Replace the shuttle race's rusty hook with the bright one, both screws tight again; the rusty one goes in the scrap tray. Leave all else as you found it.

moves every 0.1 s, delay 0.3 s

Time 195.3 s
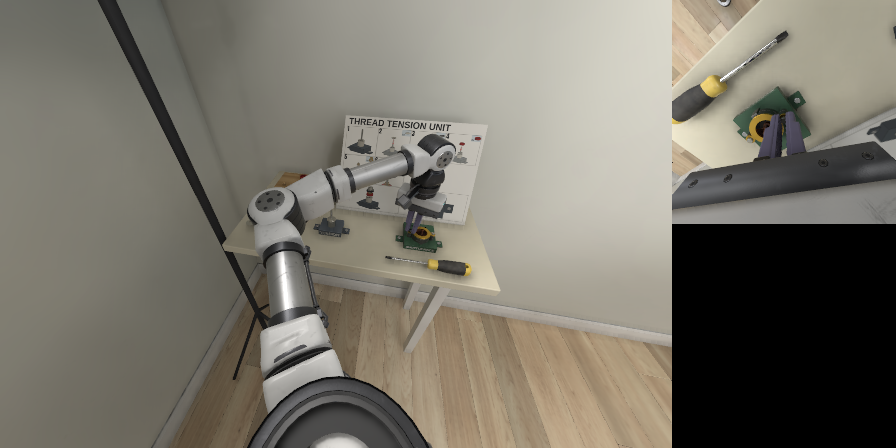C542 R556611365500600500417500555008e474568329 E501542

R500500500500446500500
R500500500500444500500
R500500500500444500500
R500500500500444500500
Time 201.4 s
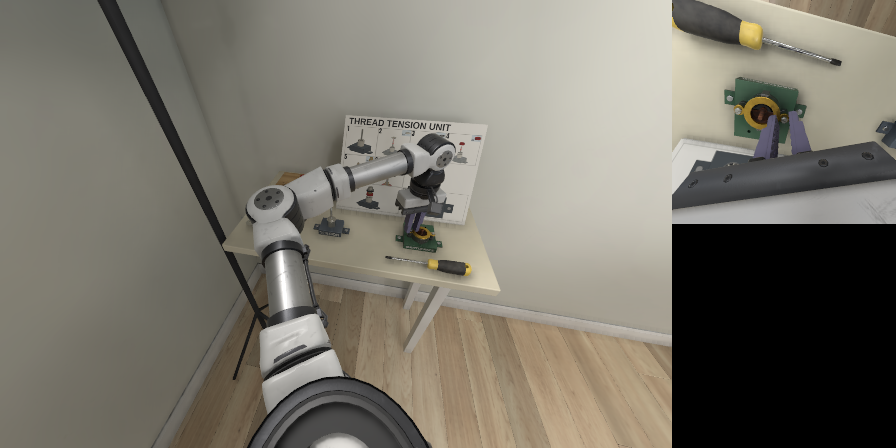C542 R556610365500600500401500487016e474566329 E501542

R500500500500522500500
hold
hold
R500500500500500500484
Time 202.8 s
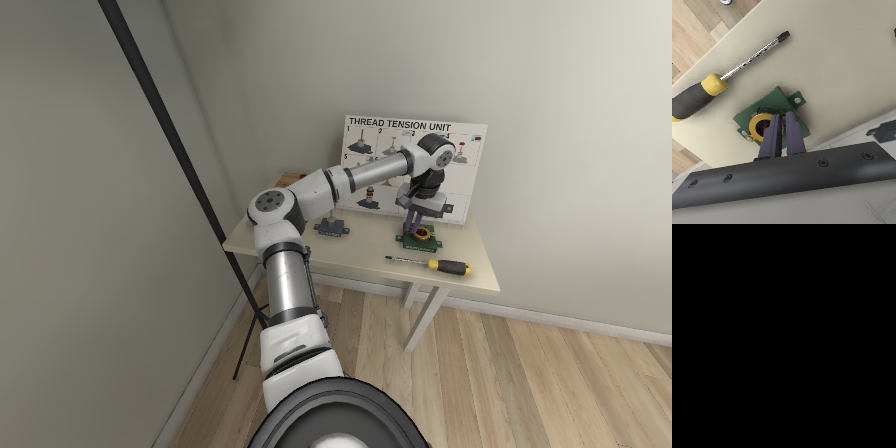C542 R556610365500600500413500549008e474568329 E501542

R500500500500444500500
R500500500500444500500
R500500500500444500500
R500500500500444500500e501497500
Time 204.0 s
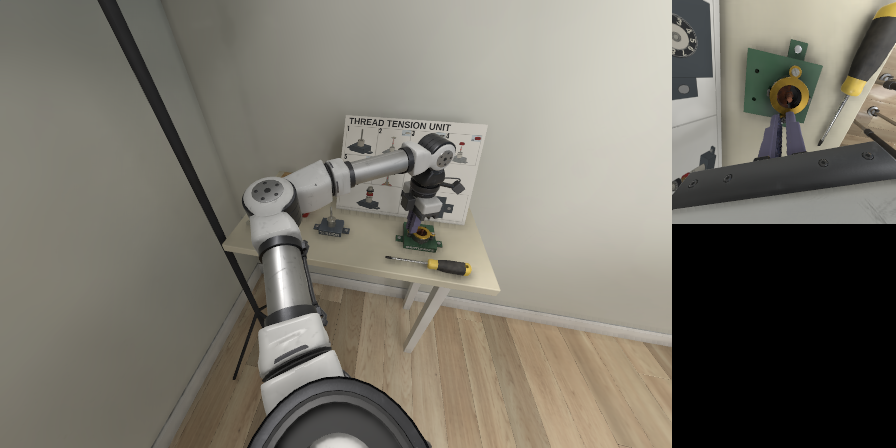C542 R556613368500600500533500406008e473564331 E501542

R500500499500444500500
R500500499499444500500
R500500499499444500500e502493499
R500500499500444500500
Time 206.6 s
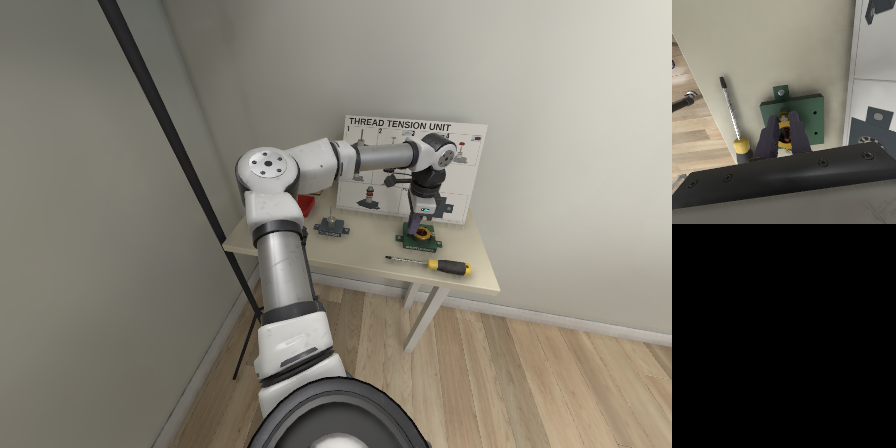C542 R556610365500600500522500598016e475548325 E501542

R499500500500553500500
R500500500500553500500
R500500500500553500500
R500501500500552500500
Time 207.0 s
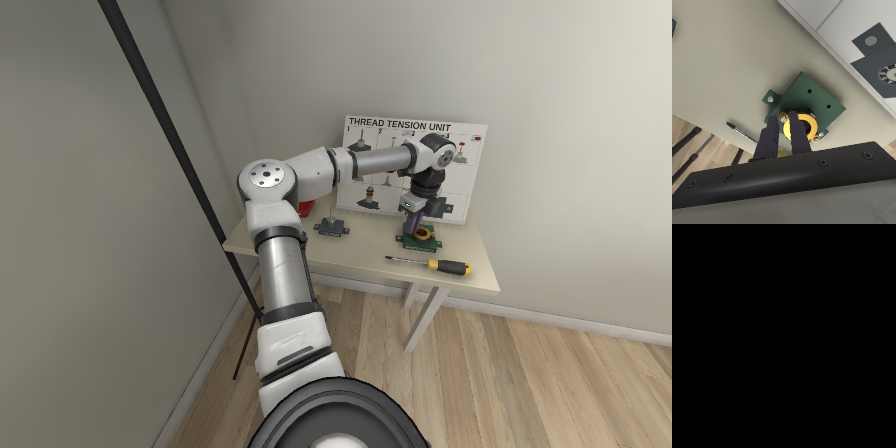C542 R556610365500600500584500554016e474553326 E501542

R500500500500552500500
R500500500500553500500
R500500500500553500500
R500500500500552500500
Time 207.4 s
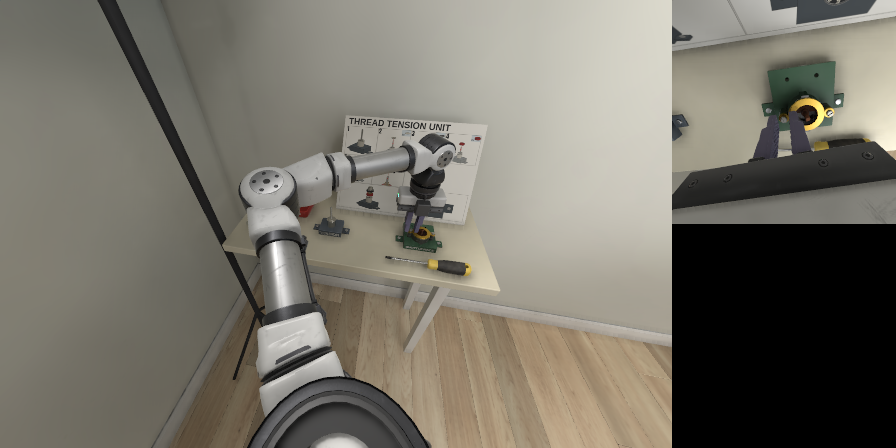C542 R556610365500600500598500480016e474556327 E501542

R500500499500552500500e500510502
R500500500500553500500
R500500500500553500500
R500500500500553500500
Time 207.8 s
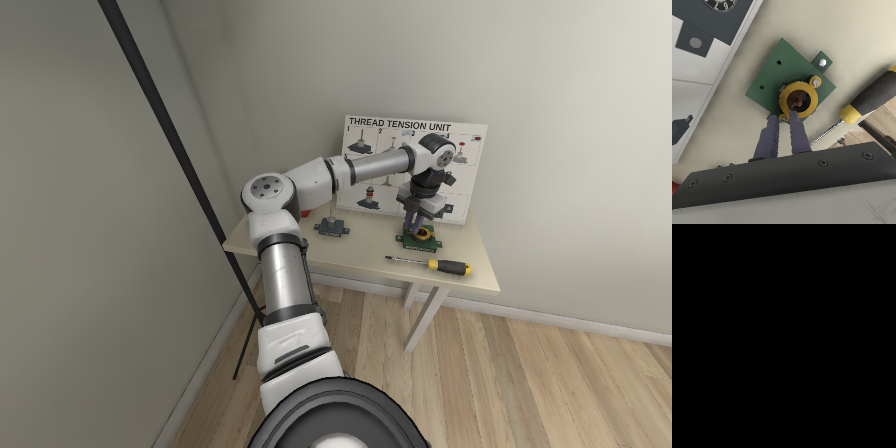C542 R556610365500600500556500417016e474560328 E501542

R500501500500553500500
R500500500500552500500
R500500500500552500500
R500500500500553500500
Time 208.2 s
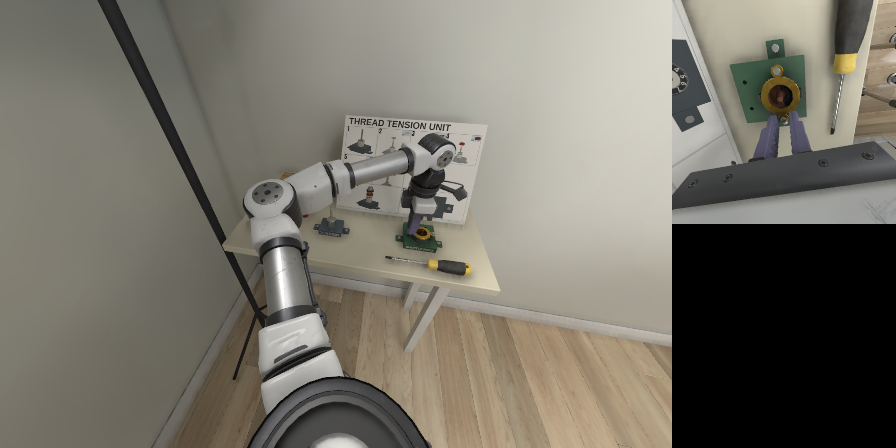C542 R556610365500600500481500402016e474563328 E501542

R500500500500553500500
R500500500500552500500
R500500500500552500500e503507502
R500500500500553500500
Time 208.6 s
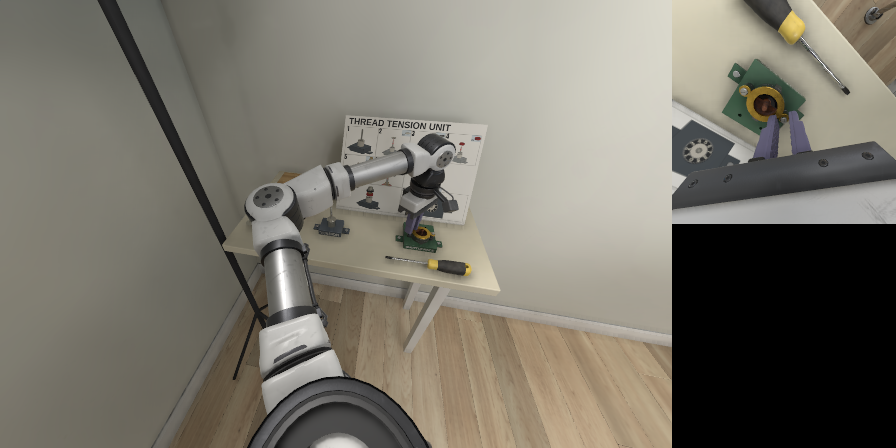C542 R556610365500600500418500443016e474565329 E501542

R500500500500553500500
R500500500500549500500
R500500500500531500500
hold
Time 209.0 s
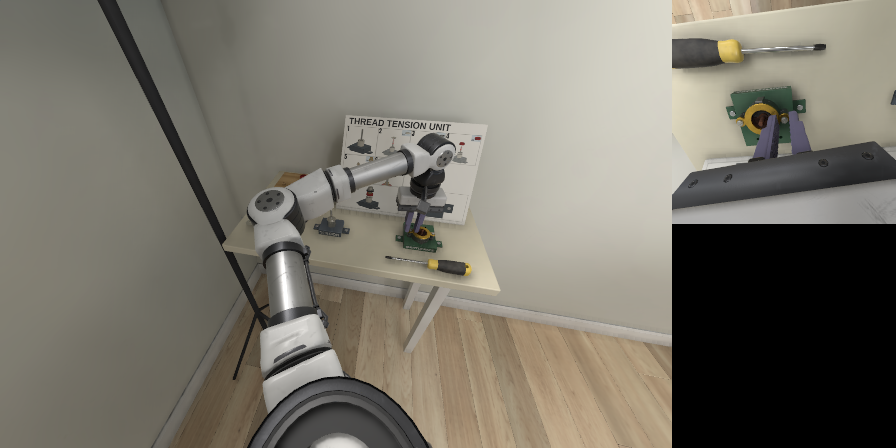C542 R556610365500600500402500517016e474568329 E501542

R500500500500502500500
R500500500500500500484
hold
hold
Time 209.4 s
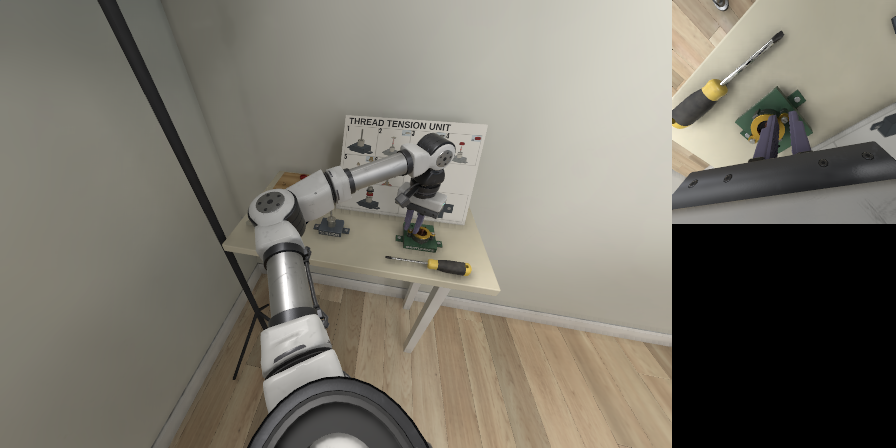C542 R556613368500600500420500560016e474571333 E501542

hold
hold
hold
R501500500500497500500
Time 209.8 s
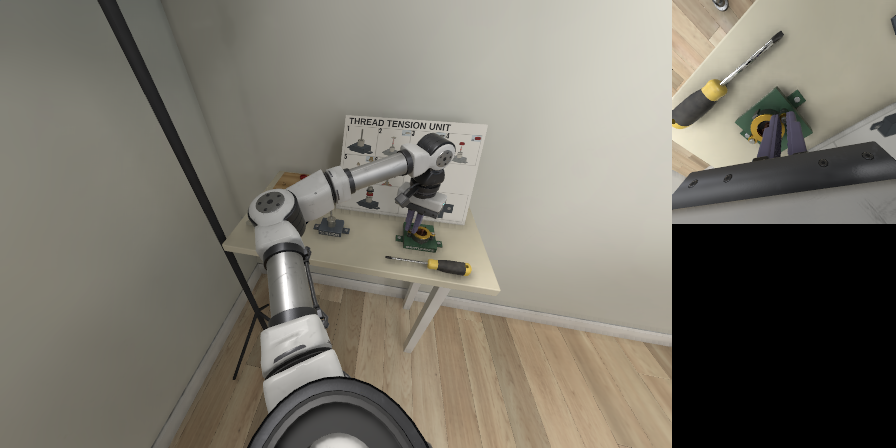C542 R556613368500600500420500560009e474571333 E501542

R501500500500479500500
R501500500500459500500
R500500500500449500500
R500500500500447500500e500498500
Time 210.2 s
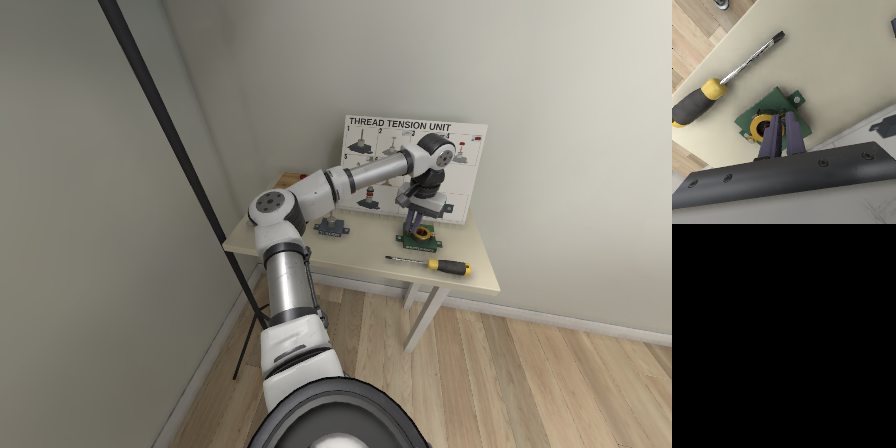C542 R556613368500600500417500556008e474571333 E501542

R500500500500447500500
R500500500500447500500
R500500500500447500500
R500500500500447500500
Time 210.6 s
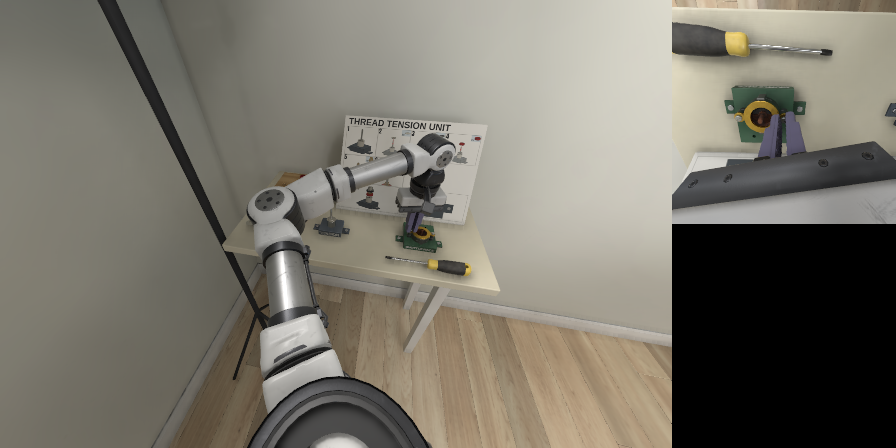C542 R556610365500600500401500486008e474567329 E501542

R500500500500448500500
R500500500500448500500
R500500500500447500500
R500500500500447500500
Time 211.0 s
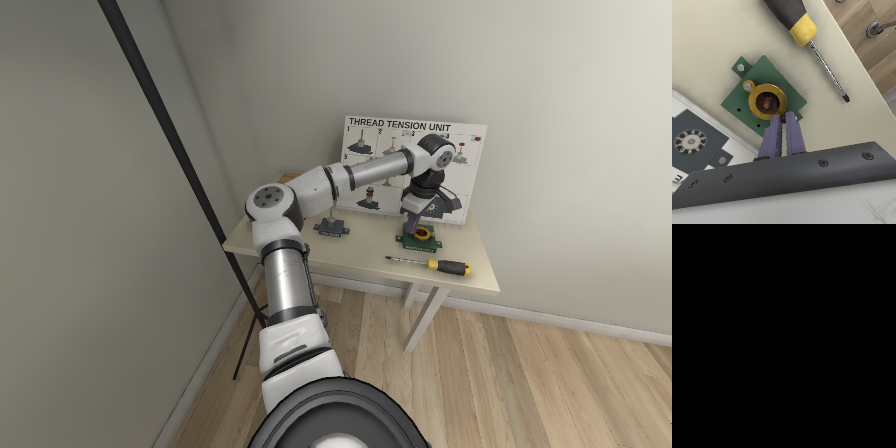C542 R556611365500600500440500420008e474565329 E501542

R500500500500447500500
R500500499500448500500
R500500499500448500500e500496499
R500500499499447500500
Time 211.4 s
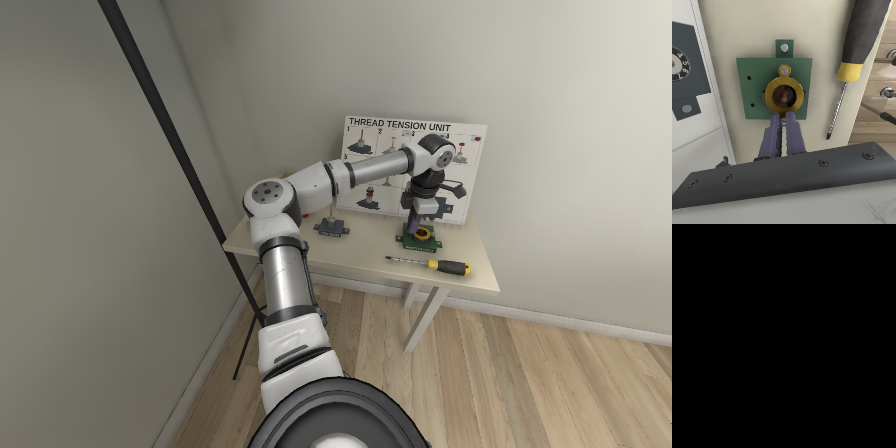C542 R556611365500600500513500401008e474562328 E501542

R500500499499447500500
R500500499500448500500
R500500499500448500500
R500500499499447500500
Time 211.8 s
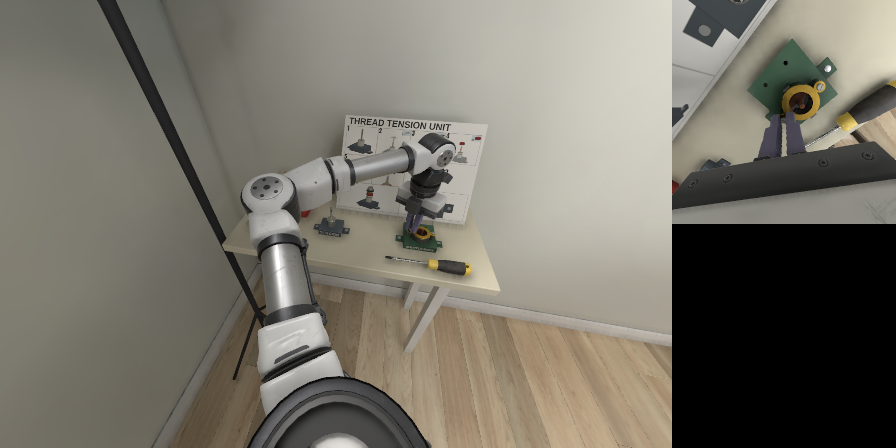C542 R556613368500600500579500438008e473562331 E501542

R500500499499447500500
R500500499500448500500
R500500499500448501500
R501500499499447500500
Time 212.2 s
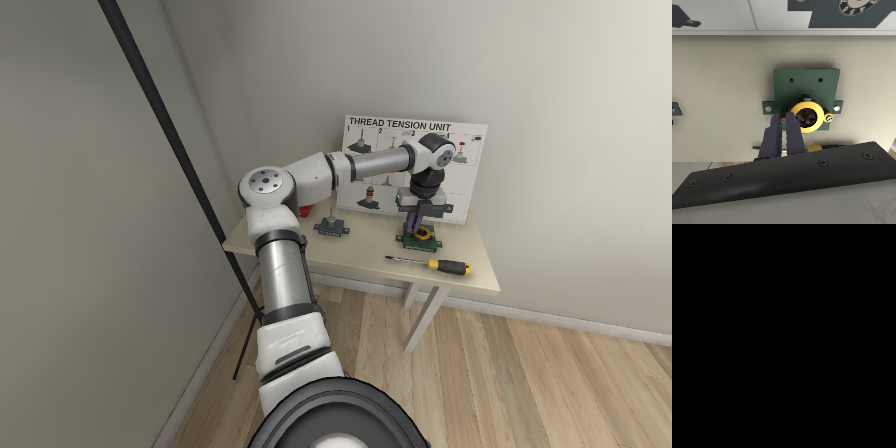C542 R556613368501600500599499511008e473558330 E501542

R501500499499447500500e502492498
R500500500500448500500
R501500500500448500500
R500500500500451500500
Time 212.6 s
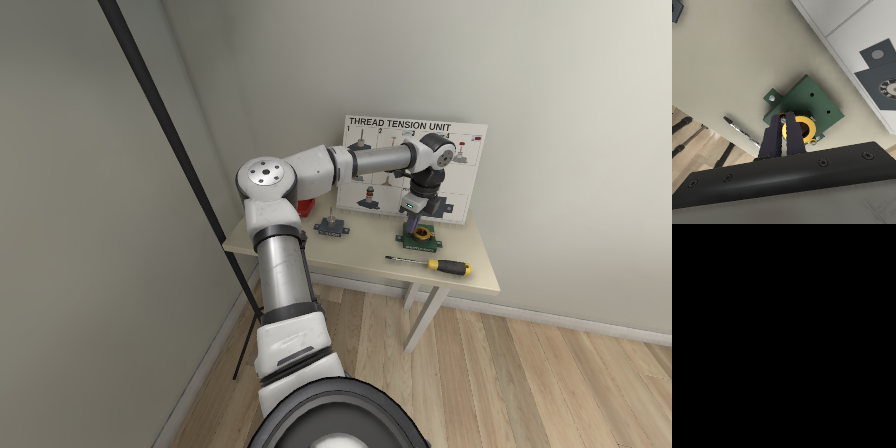C542 R556613368500600500563500578008e474553329 E501542

R500500500500469500500
R500500500500488500500
hold
hold
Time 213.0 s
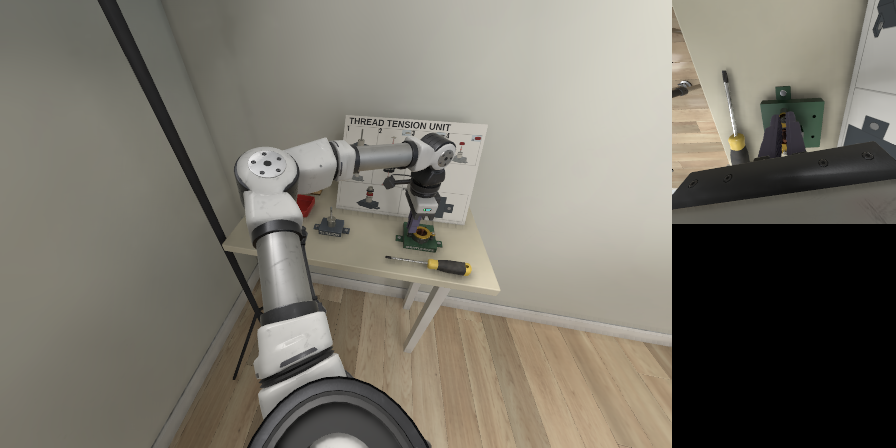C542 R556613368500600500496500600008e475549328 E501542

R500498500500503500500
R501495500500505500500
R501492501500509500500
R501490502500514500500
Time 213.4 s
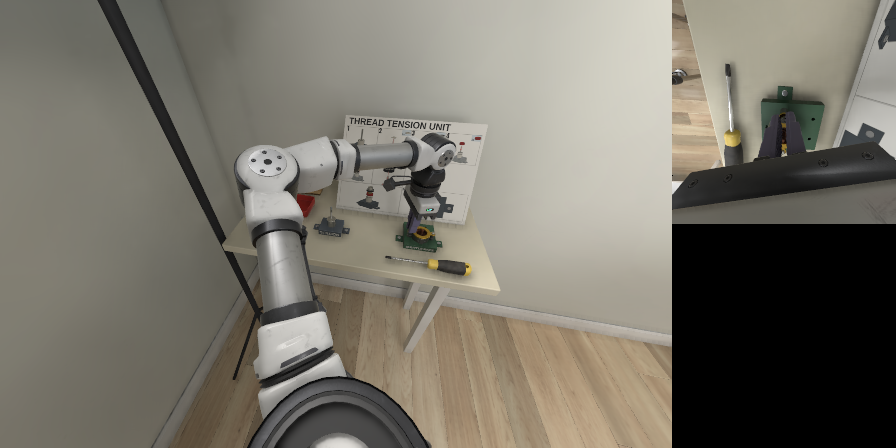C542 R556613368500600500492500600008e475548327 E501542

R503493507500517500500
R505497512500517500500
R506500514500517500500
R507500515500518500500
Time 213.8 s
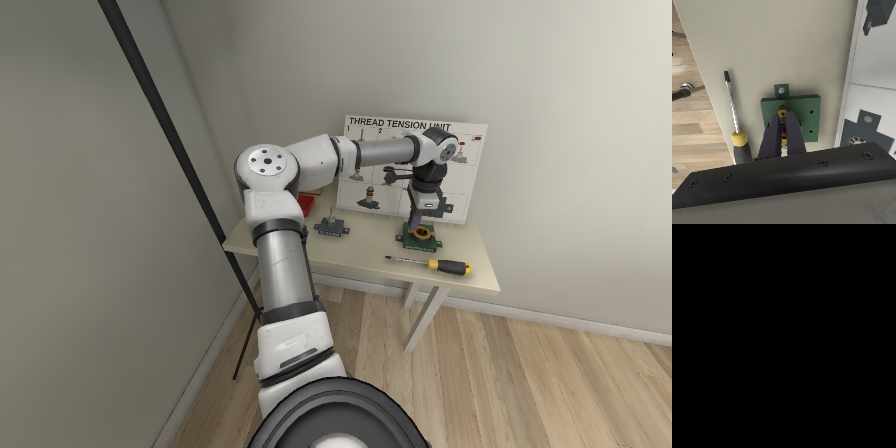C542 R556609369500600500508500600009e475548327 E501542

R507501515500518500500
R506502514500517500500
R505504511501517500500
R504507508501517500500
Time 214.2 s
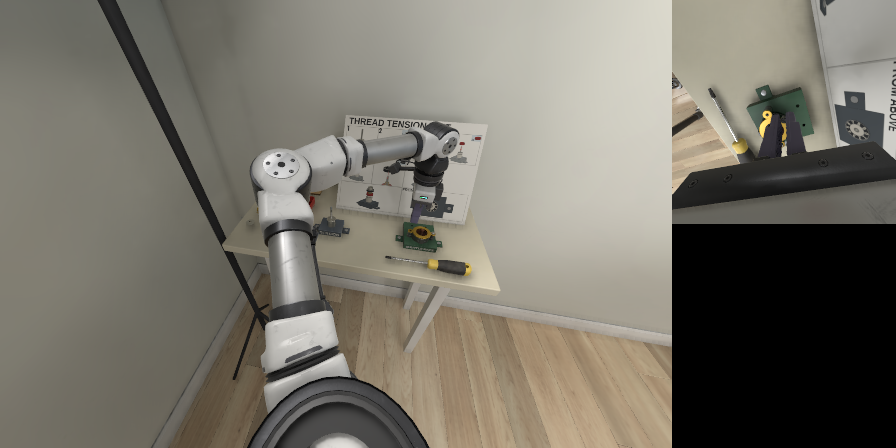C542 R559609375500600500534500594008e480550330 E501542

R502511504500517500500
R500512502500515500500
R500510500500511500500
R500506500500507500500
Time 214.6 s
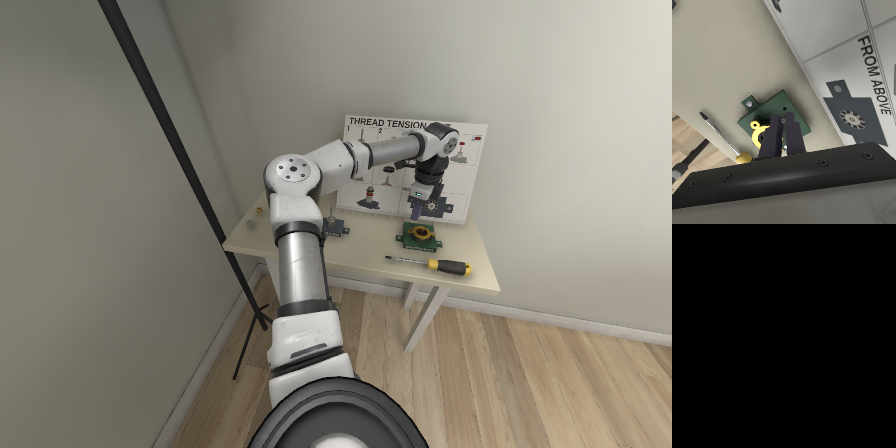C542 R561611379500600500557500582008e483554332 E501542

R500503500
hold
hold
hold
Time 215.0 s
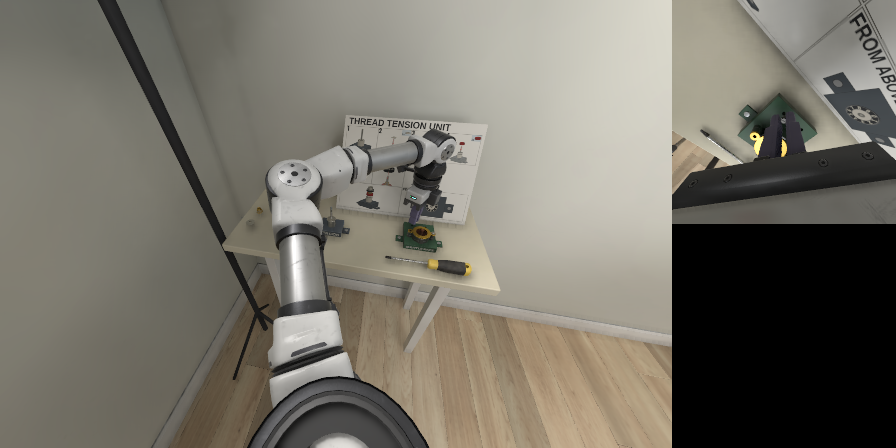C542 R561615379500600500569500573008e483556333 E501542

R500501500
R500503500
R500505500
R500505500
R500504500
R500503500
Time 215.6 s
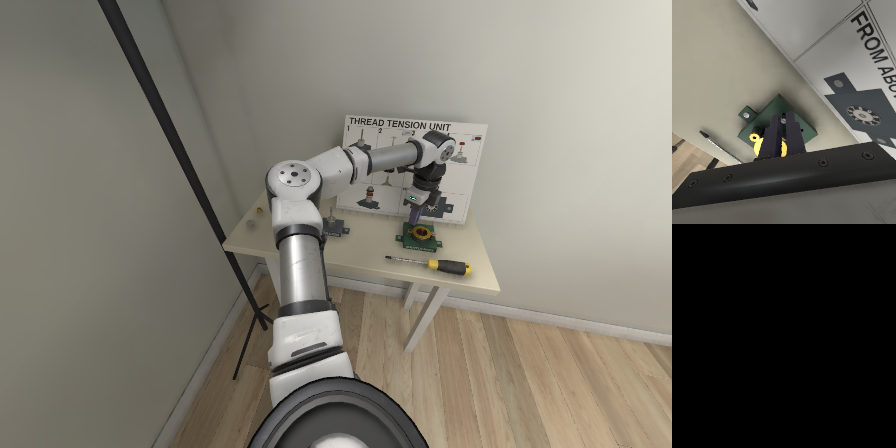C542 R561615379500600500568500573008e483557333 E501542

R500502500
hold
hold
R500501500
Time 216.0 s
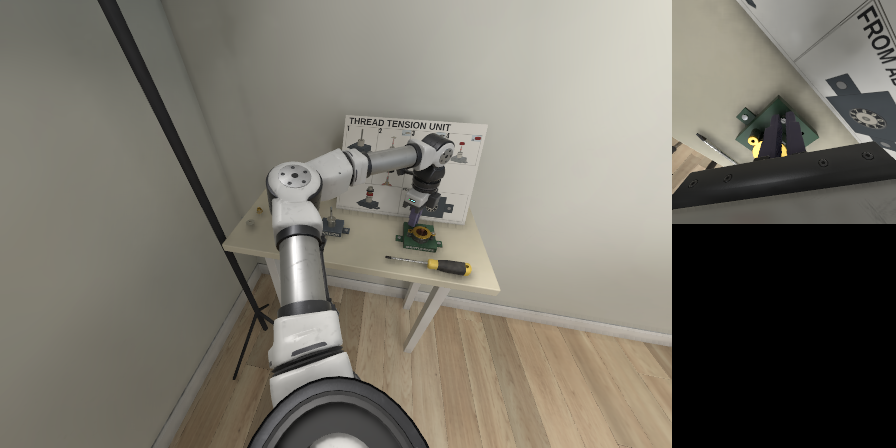C542 R561617379500600500568500573008e483557333 E501542

R500503500
R500504500
R500503500500501500510
R500502500500501500509
hold
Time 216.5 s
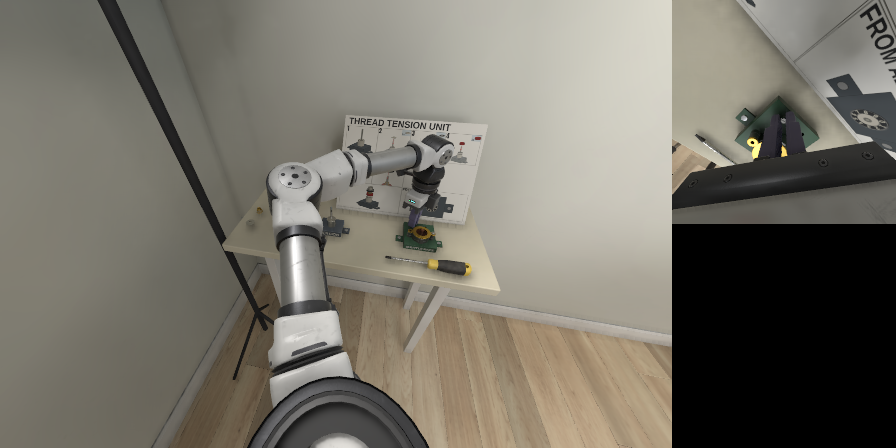C542 R561618379500600500568500573008e483558333 E501542

hold
hold
hold
R500500500
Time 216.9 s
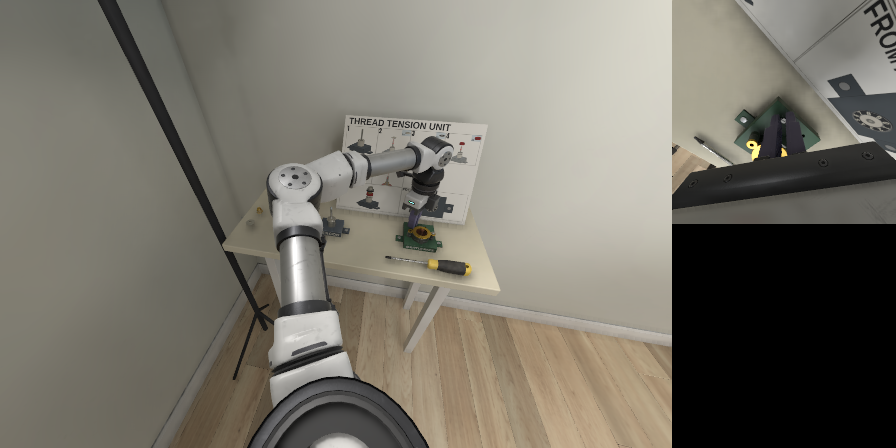C542 R561619379500600500569500572009e483558333 E501542

R500498500500502500500
R500496500500506500500
R500493500500511500500
R500491500500515500500
R500489500500518500500
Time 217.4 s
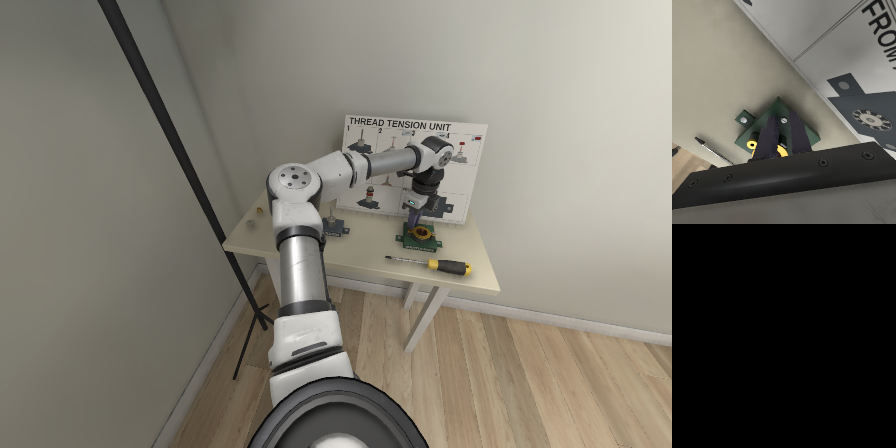C542 R561618379500600500571500571017e483558333 E501542

R500488500500519500500
R500487500500519500500
R500488500500519500500e501501501
R502491498500519500500
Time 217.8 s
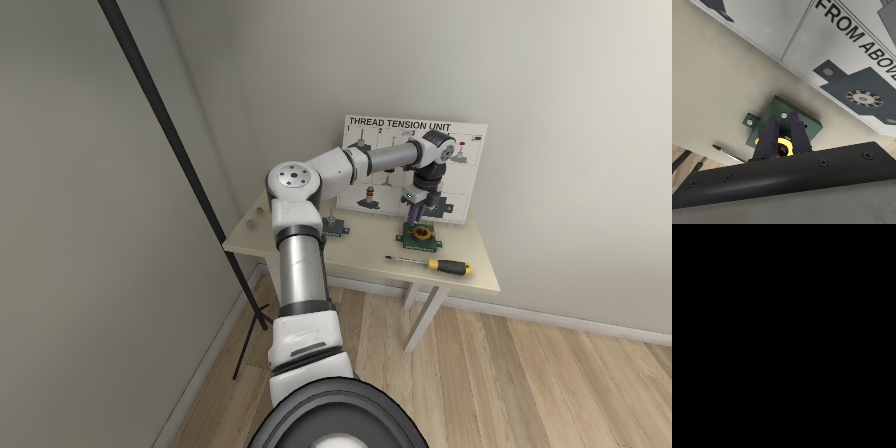C542 R561614379500600500585500553017e483557333 E501542

R504495495500519500500
R506498492500519500500
R507499491500519500500
R507500490500519500500
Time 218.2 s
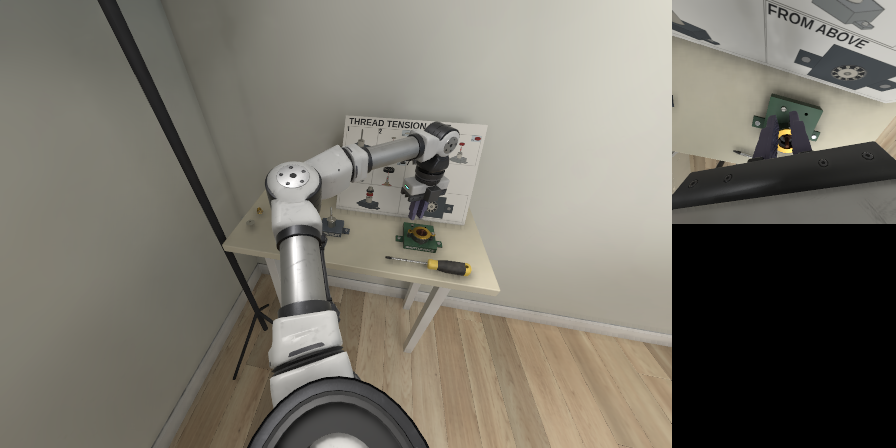C542 R562608376500600500596500527017e484555329 E501542

R507500490500519500500
R507500490500519500500
R507500490500519500500
R507500490499519500500
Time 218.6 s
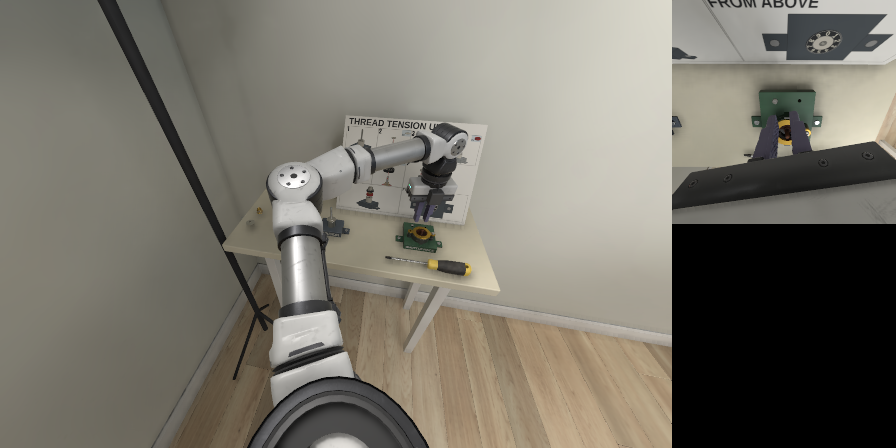C542 R565607372500600500600500499017e484555330 E501542

R507500490499519500500
R507500490500519500500
R507500490500519500500
R507500491500519500500
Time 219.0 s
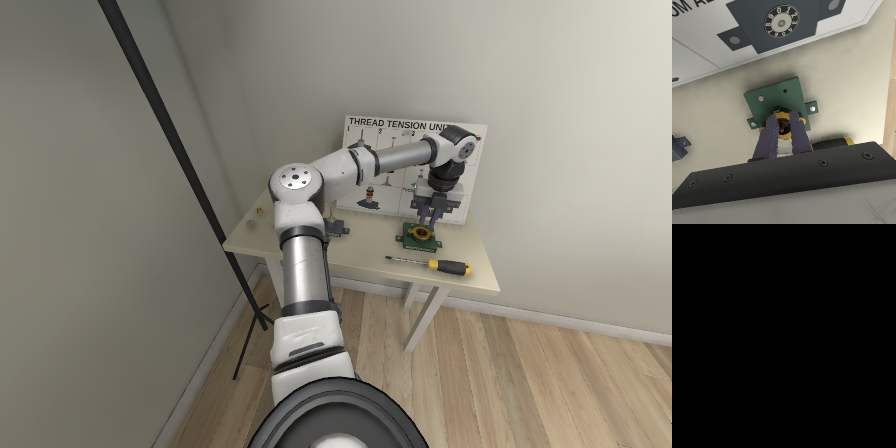C542 R568607367500600500596500470017e485556330 E501542

R506501492500517500500
R504501494500513500500
R502501496500508500500
hold
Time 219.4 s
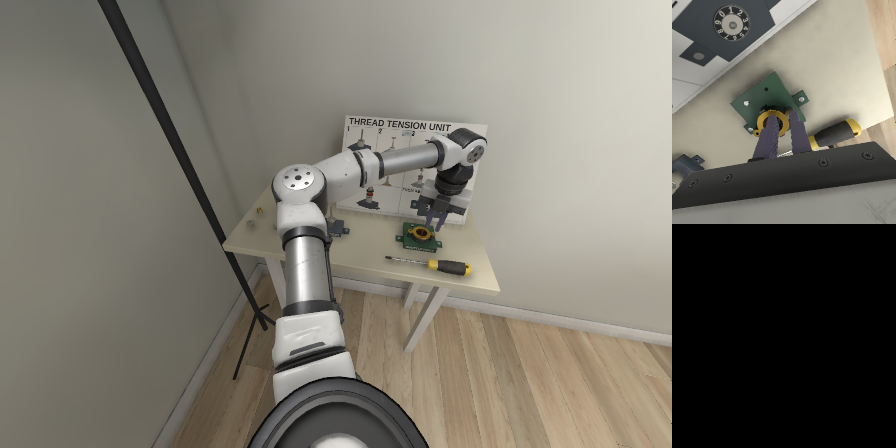C542 R571607363500600500583500445017e486556330 E501542

R501500500500501499500
hold
R500500500500500500500
hold
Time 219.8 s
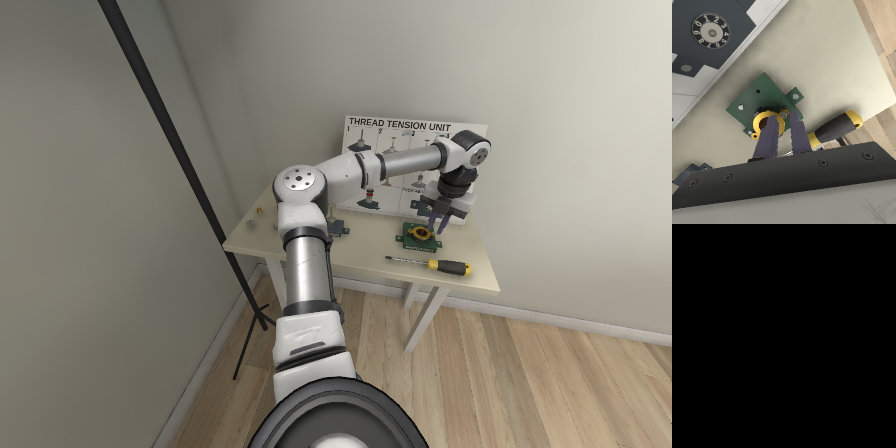C542 R571608362500600500577500437017e487557331 E501542

R500501500
R500503500
R500506500
R499508500
R499507499
R500505499
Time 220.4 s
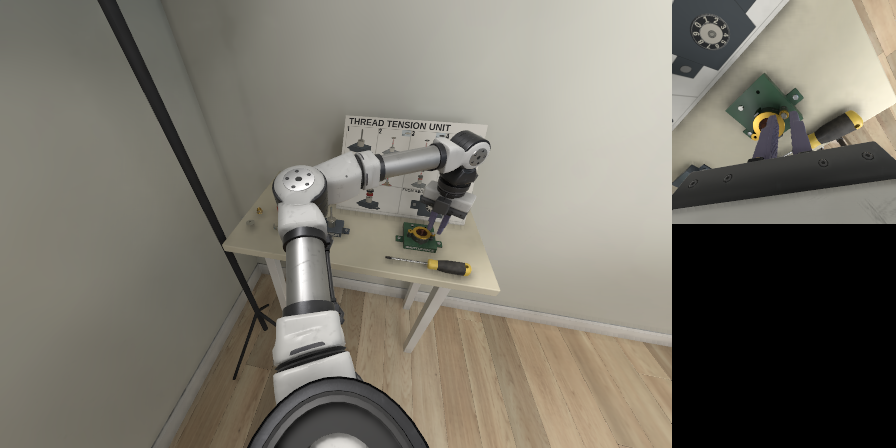C542 R572608362500600500577500436017e487557331 E501542

R500502500
hold
R500500500500500500483
R500500500
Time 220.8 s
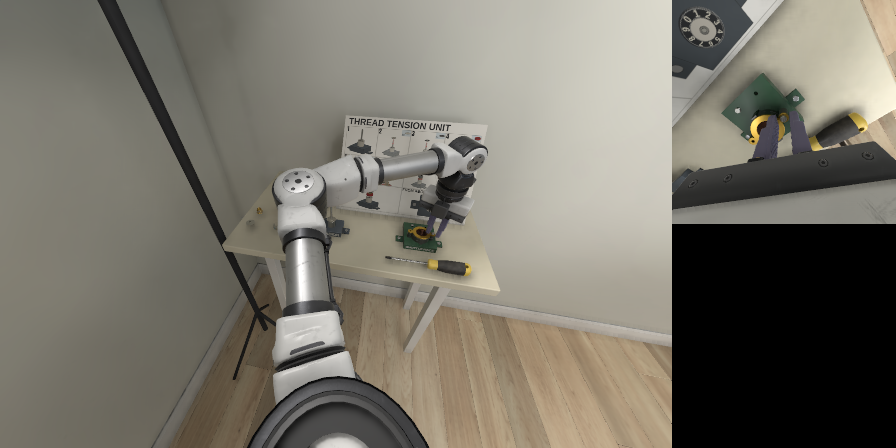C542 R571611362500600500577500436017e486559331 E501542

hold
hold
hold
hold
R500500500500497500500
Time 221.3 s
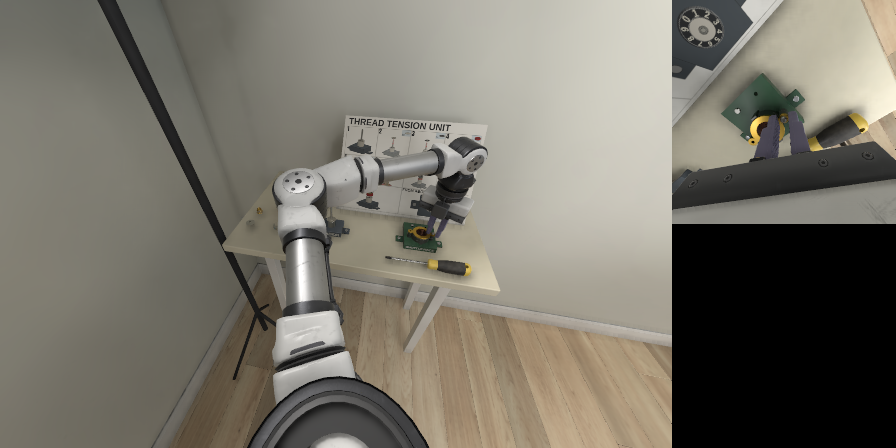C542 R571611362500600500577500436009e486559331 E501542

R500500500500479500500
R500500500500460500500
R500500500500451500500
R500500500500449500500
